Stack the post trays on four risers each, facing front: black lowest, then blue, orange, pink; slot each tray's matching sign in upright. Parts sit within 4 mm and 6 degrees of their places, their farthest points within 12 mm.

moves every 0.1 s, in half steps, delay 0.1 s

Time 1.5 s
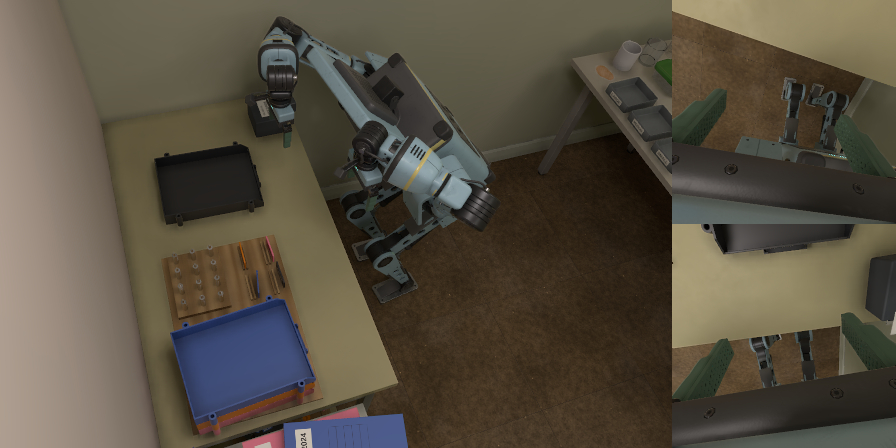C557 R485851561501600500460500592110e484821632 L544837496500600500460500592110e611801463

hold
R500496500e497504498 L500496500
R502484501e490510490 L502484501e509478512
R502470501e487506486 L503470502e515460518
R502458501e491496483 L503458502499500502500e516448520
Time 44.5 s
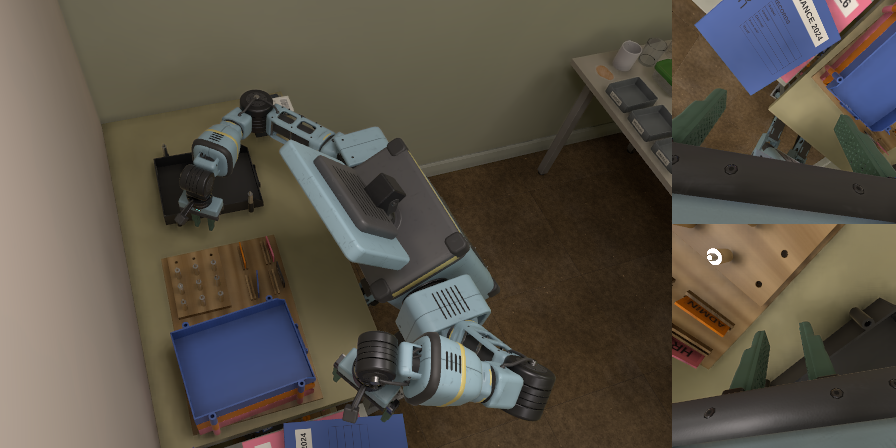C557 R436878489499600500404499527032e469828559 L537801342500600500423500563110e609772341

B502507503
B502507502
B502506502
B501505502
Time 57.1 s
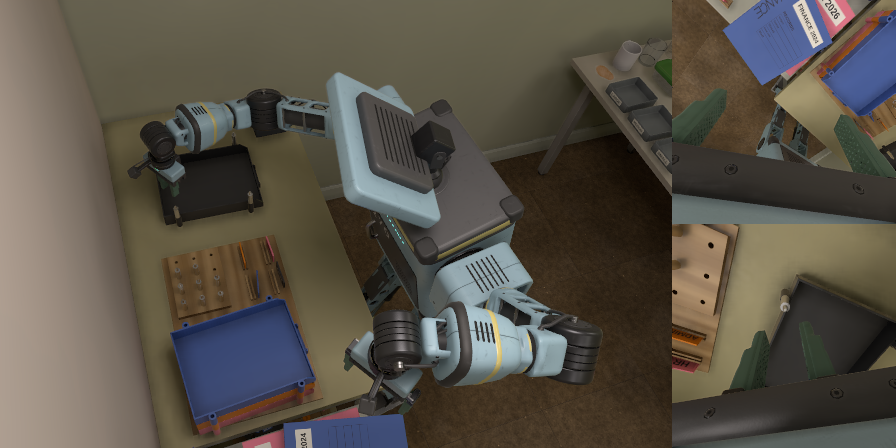C557 R411859508500600500421500561032e476813547 L539767336500600500422500562110e614730343

R519500462500504500500
R533500434500508500500
R544498413500512500500
R551498402500516500500
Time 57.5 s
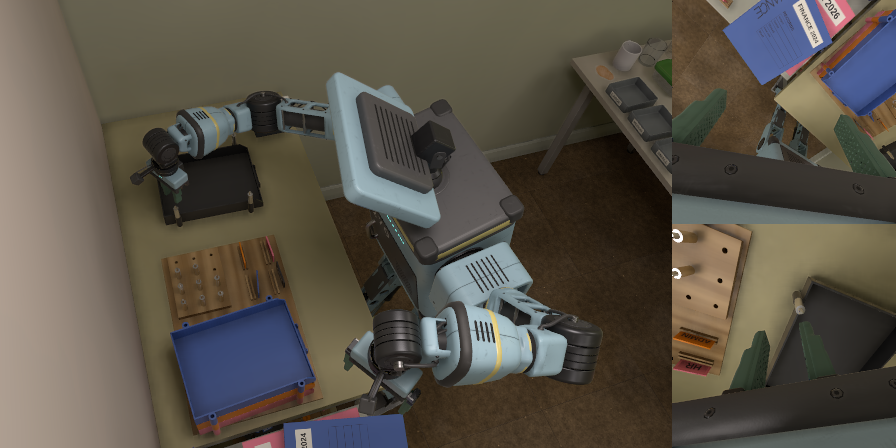C557 R415859500500600500423499564032e476815545 L539767336500600500422500562110e614730343

R551498400500516500500
R551500400500516498500
R549500399498518498500
R551500400498518500500e489508444
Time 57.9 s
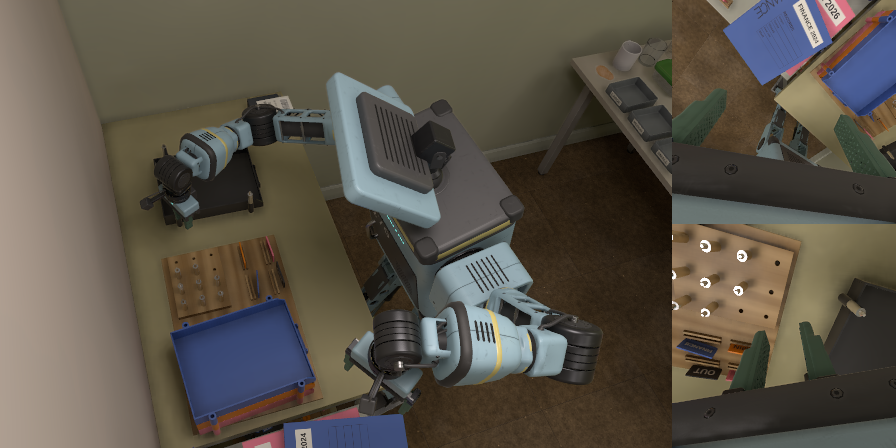C557 R425859479500600501431499573032e474819536 L539767336500600500422500562110e614730343

R551500400500518500500e487494446
R551498400500518500500e488494438
R549500399500518500500e489494432
R549498401500518500500e491488430
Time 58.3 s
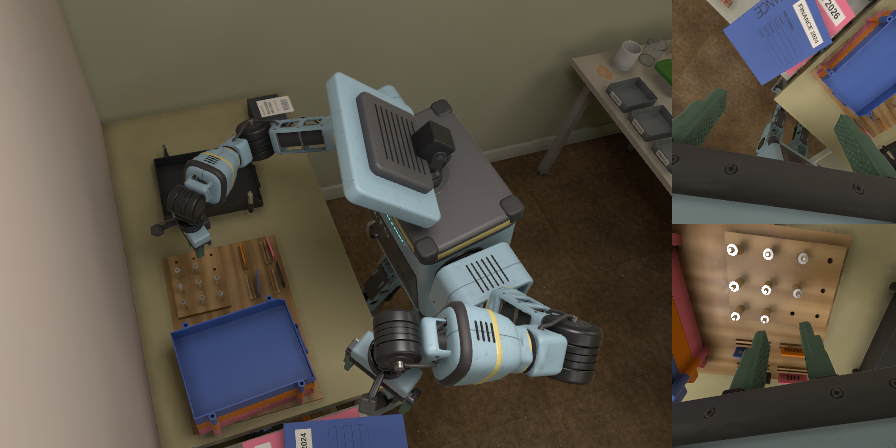C557 R437860457500600500442500581032e471820523 L539767336500600500422500562110e614730343

R551500402500518500500e498494425
R551502400498516500500e505502418
R551506400500516500500
R549508401500516500500
